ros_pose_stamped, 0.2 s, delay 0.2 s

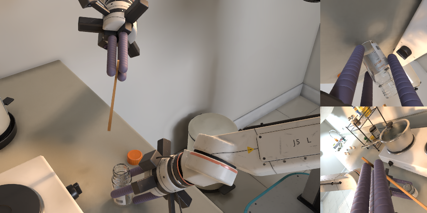R 788 -166 317, 54 80 -28, 84 -52 15, 9. L 809 -133 41, 36 -64 -68, 92 14 37, 51. Camera 1068 317 665, -48 -63 -61, -79 61 1
right_pose: {position: {x: 0.7882, y: -0.1660, z: 0.3171}, orientation: {x: -0.675, y: -0.427, z: -0.552, w: 0.241}}
right_gripper: {position: 0.0089}
left_pose: {position: {x: 0.8087, y: -0.1326, z: 0.0411}, orientation: {x: 0.648, y: 0.647, z: -0.106, w: 0.388}}
left_gripper: {position: 0.0507}

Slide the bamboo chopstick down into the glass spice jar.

right_pose: {position: {x: 0.8202, y: -0.1253, z: 0.3173}, orientation: {x: -0.654, y: -0.344, z: -0.596, w: 0.313}}
right_gripper: {position: 0.0000}
left_pose: {position: {x: 0.8090, y: -0.1325, z: 0.0407}, orientation: {x: 0.648, y: 0.647, z: -0.106, w: 0.388}}
left_gripper: {position: 0.0378}
